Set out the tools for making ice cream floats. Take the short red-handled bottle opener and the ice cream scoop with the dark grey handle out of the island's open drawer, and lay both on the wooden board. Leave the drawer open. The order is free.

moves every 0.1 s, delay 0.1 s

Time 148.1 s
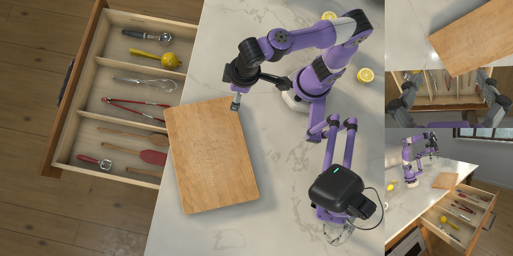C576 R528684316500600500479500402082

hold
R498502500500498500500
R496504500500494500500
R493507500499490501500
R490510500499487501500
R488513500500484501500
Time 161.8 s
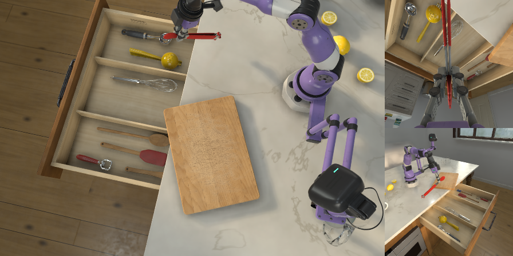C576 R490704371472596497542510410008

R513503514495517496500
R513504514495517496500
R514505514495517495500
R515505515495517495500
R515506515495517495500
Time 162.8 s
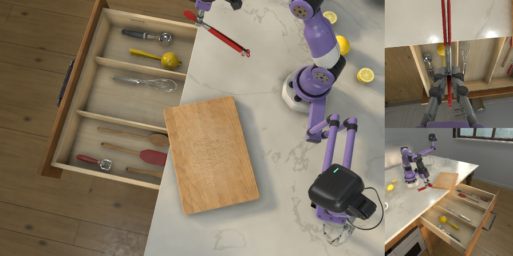C576 R507711387486599492476489404008

R517510514496517493500
R518512513495517493500
R519512513495517494500
R520512512496516493500
R520513511495516493500
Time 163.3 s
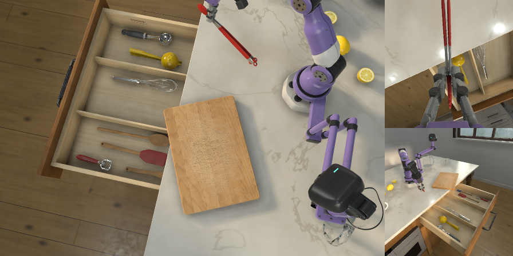C576 R517717395494599487444486418008

R519513511495517493500
R520514511495517492500
R520514509496516493500
R518512507496513494500
R514509506497510495500
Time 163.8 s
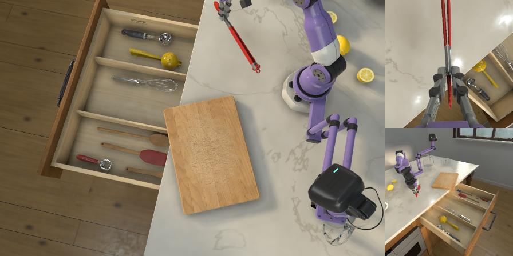C576 R528725401501598479419488442008

R507505503498505497500
R502501500
hold
hold
R505504501499504498500
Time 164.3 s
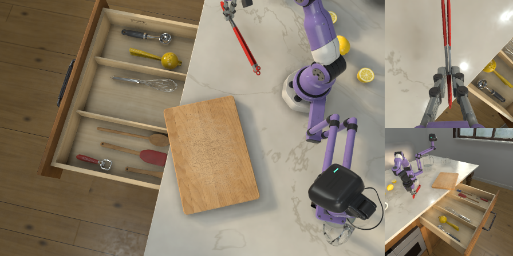C576 R531727403504597475414491450008

R511508503497509496500
R516512505496512494500
R519514505495513493500
R520516504495514493500
R520517504495514493500
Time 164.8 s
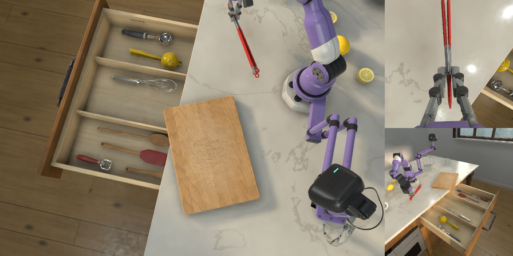C576 R538732405507595469406495466008

R518516503495513494500
R515516501495511494500
R511518501496508495500
R508519501498505497500
R504517500499502499500
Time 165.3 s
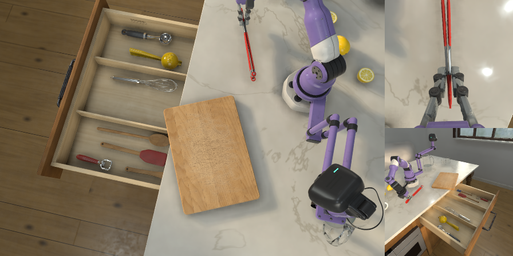C576 R547742406509591459401504488008

R501513500
R500509500500500500500
R500505500
R500502500
hold
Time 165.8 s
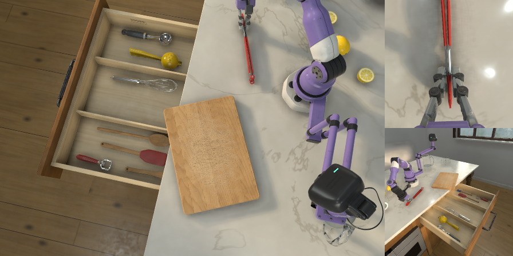C576 R548749406509590457401505490008

hold
R499500500501500500540
R499500500501500500540
R499500500500500500540
R500500500500500500540
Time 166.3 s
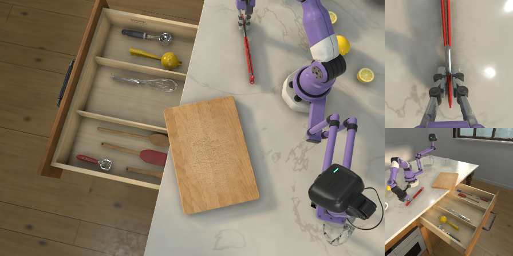C576 R548749406509590458401505491008

R500500500500500500540
R500501500500500500540
R500500500500500500538
hold
hold
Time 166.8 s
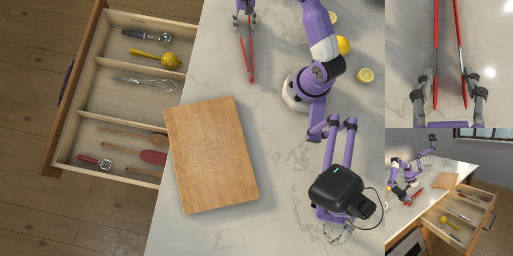C576 R548749406509590457401505491051

hold
hold
hold
R500496500
R500487500
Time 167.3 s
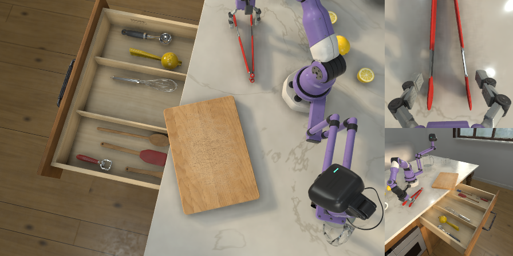C576 R548749406509590458401505491081

R499479500501500500500
R498475500502501500500
R492476500503505501500
R480480500506510502500
R470487499507514503500
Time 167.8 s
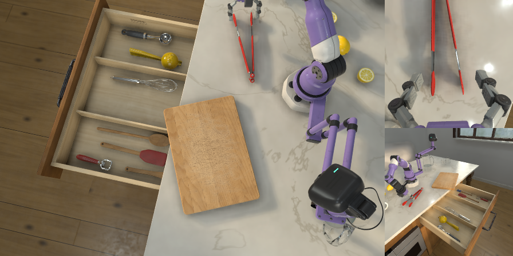C576 R544736406506592462400505496081

R465493499505516504500
R464498498504517505500
R463501497504517505500
R462502497504517505500
R461504497503518505500
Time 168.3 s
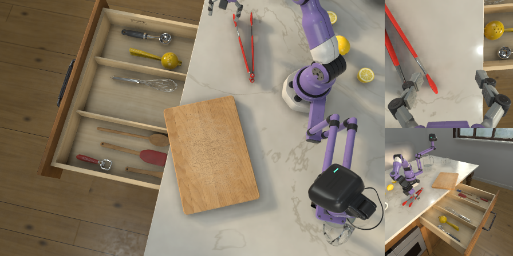C576 R525734405489595472404497527081

R462505497502518505500
R463505496502517506500
R463506495501517506500
R463506494501518506500
R464507493501518506500
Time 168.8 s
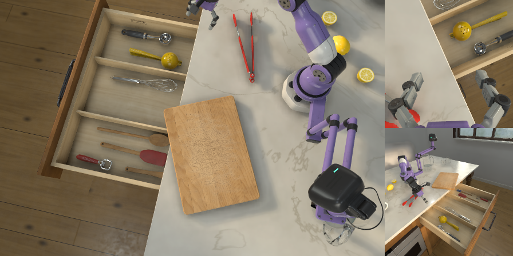C576 R504737402473594482419488557081

R465508492500517506500
R466508492499517506500
R467508491499517507500
R468509489498517507500
R469509488498517507500
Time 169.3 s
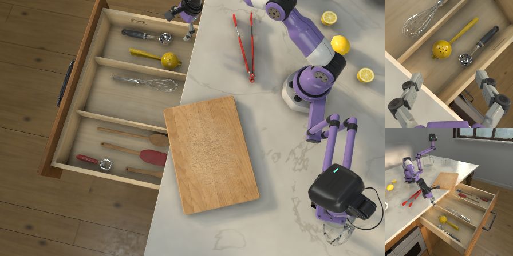C576 R485741398459591492443481580081

R470510488498517507500
R472510487497517507500
R473511486496516508500
R475512486496516508500
R476514485495516508500
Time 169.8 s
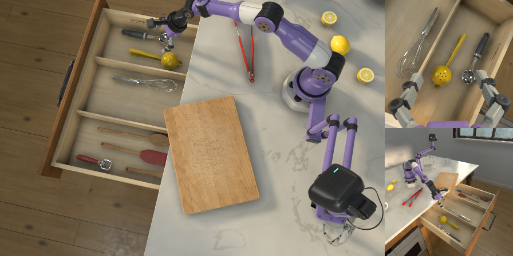C576 R470747390446584501474482595081

R477515485495515508500
R479518485495515508500
R482521485495514507500
R486523487495512507500
R490526490496510506500
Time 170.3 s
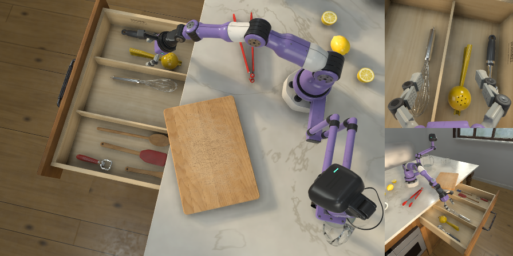C576 R458757382437577510503490599081

R494525494498507504500
R497520497499503502500
R499513499
R500506500
hold
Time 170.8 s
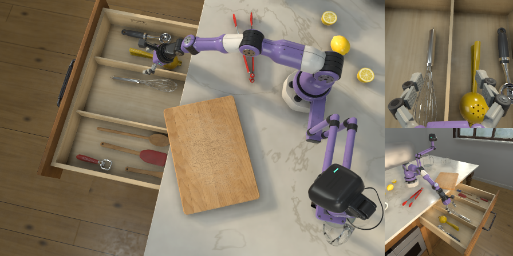C576 R456767380434574513512493599081

hold
R500500500500501500460
R500500500500501500460
R500500500500500500460
hold
R500501500500500500460
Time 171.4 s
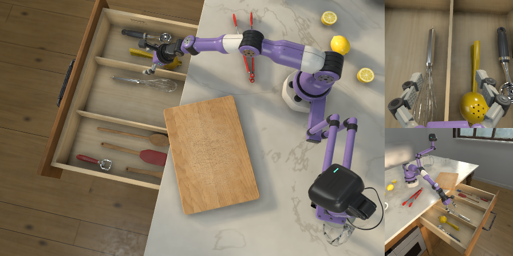C576 R456767380434574513513493599080

R500501500500500500461
hold
hold
hold
hold
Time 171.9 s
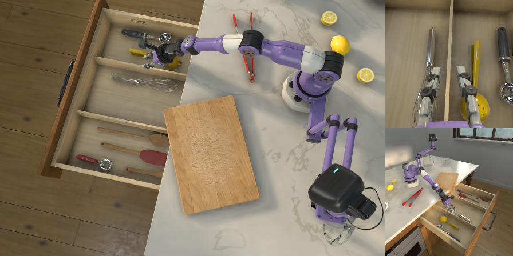C576 R456767380434574513513493599027

R500501500
R500508500
R500516500
R500523500
R500526500
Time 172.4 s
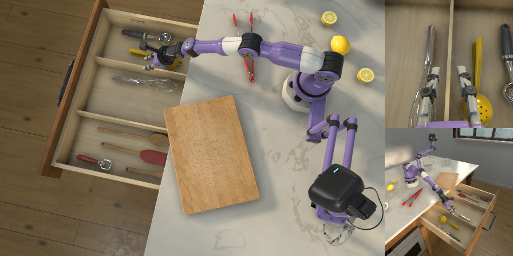C576 R456772380434574513513493599027

R500523499
R500517499
R500511500
R500507500
hold
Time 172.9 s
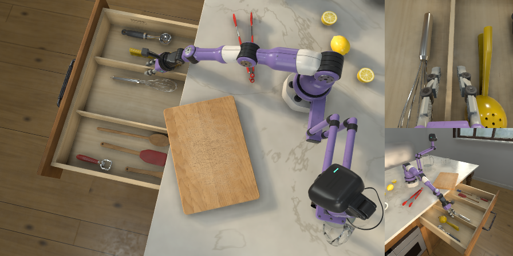C576 R456782379434574513513493599027

hold
hold
R500500500500500500473
hold
hold
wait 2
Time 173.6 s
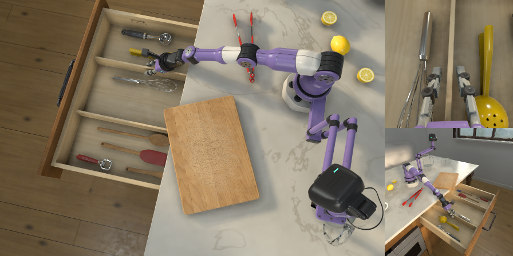C576 R456782379434574513513493599017

hold
R501501499
R502501498500499498500
R505501498500499496500
R511501497500498492500
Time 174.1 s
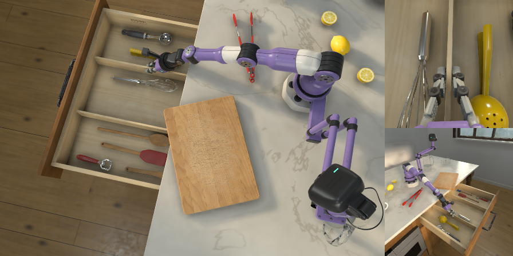C576 R456782380435575514515494599009

R515501496499498489500
R518501495499498487500
R519501495499499486500
R519502495498499486500
R519502495498499486500
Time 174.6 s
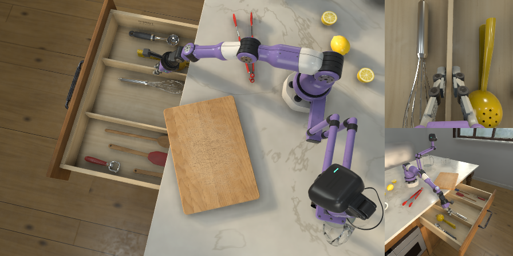C576 R464782378451587512515494599010

R519502495499499486500
R520502495499499485500
R519502495498499486500
R519502495499500486500
R518503495500500487500
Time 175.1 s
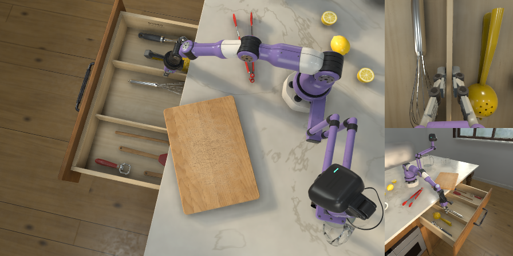C576 R474782376474596508516496599009

R516503496499500488500
R514503496500500489500
R512502497500499491500
R509502497500498494500
R506502498501498495500
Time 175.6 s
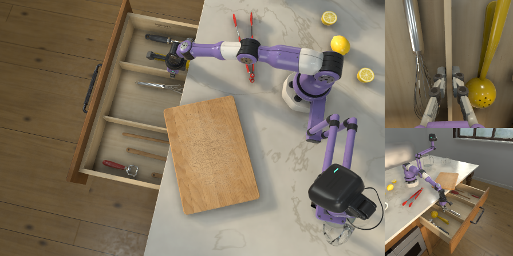C576 R481782374490599506518496598009

R504502498
R503502499501498498500
hold
hold
R502502499501498498523
hold
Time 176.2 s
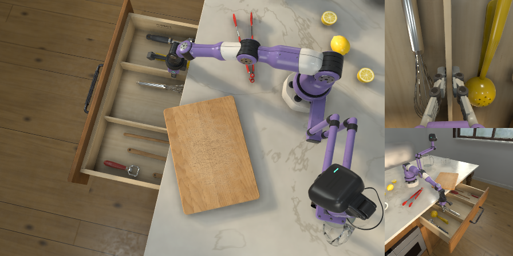C576 R482782374492600506518496598009

hold
hold
hold
hold
R500500500
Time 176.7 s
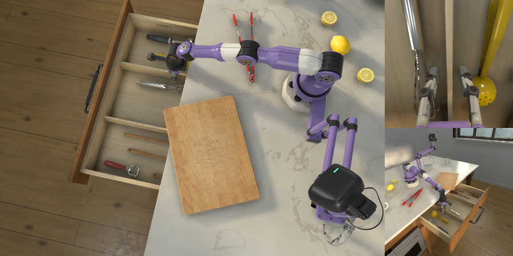C576 R482782374494600506517495598032

hold
R500495500
R499487500
R498479504501500501500
R496472509501500502500
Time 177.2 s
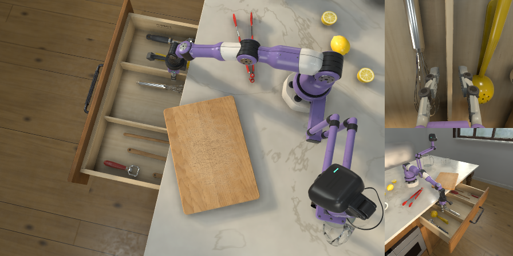C576 R482780374494600506517495598032

R494474520503501504500
R493482533505502507500
R494491541507501509500
R495498544508501510500
R497502544508501510500
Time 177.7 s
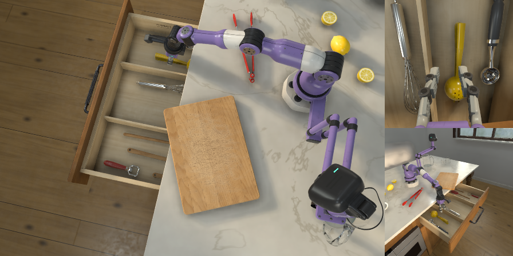C576 R479769387483598514519489598032

R498504543509501509500
R499504538508501509500
R499503532507501508500
R500504524506501506500
R501507515504501504500
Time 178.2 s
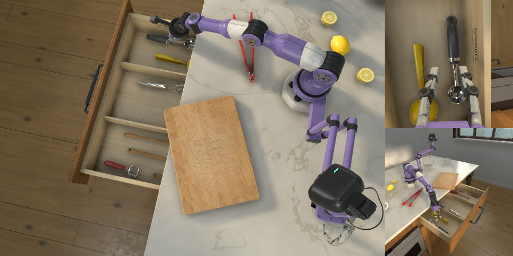C576 R478770409468591528523479595032

R500507508
R500504503501500501500
hold
hold
R501506500
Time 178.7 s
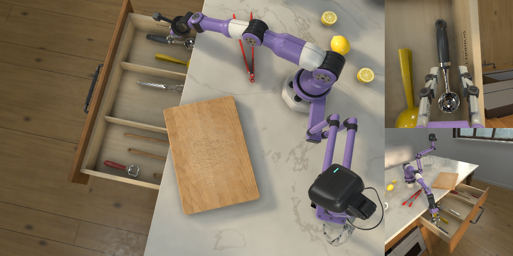C576 R478772414464588531525477594032

R503514500
R504520500499501499500
R504522500
R504521500
R504518500
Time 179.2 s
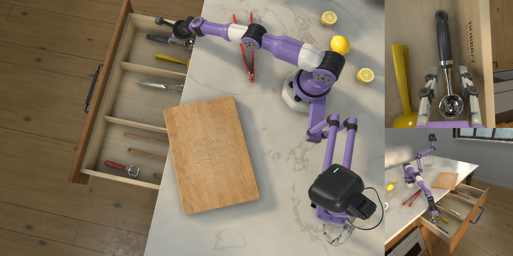C576 R480780414466589531526477594032

R503515501
R502511501
R502508500
R501505500
hold
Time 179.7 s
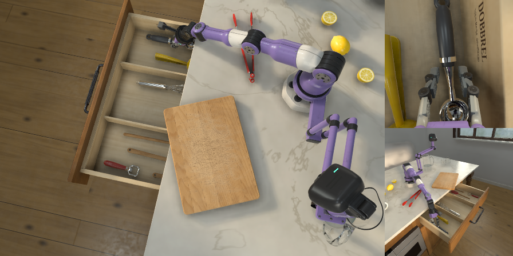C576 R481788414466589531526477594032

hold
hold
R500500500500500500469
hold
hold
hold
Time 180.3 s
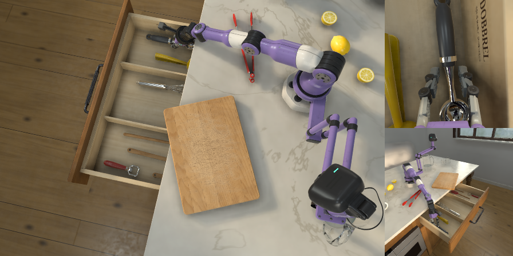C576 R482789414466589531526477594026

hold
hold
R500499500
R499495499
R497488498
R495480498
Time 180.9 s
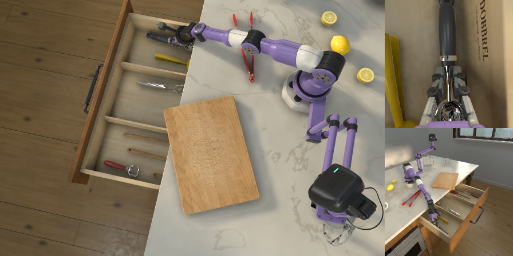C576 R481788414466589531526477594013

R494474497
R494472497
R494475497
R495479497
R496486498
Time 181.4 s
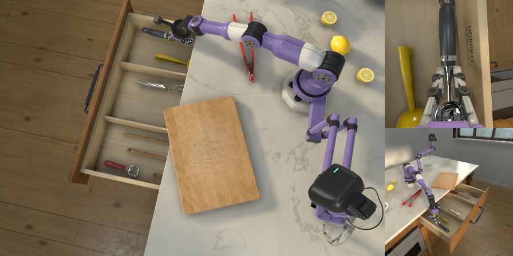C576 R478775412466589531526477594012

R498494500
hold
hold
hold
R498489498
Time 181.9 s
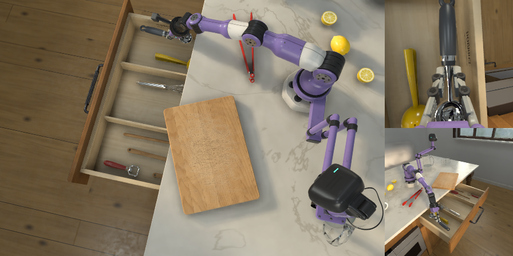C576 R478771412466589531526477594012

R496478496
R492469492500498501500
R488464486501496502500
R483464476502493503500
R478468467502490504500
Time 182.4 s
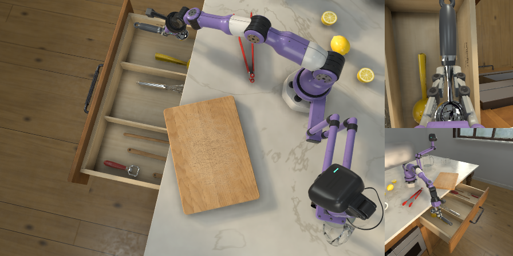C576 R473756406463588530522477595012

R478473460502489504500
R480477456501488504500
R485480453501488503500
R489482450501488502500
R494485449500487501500
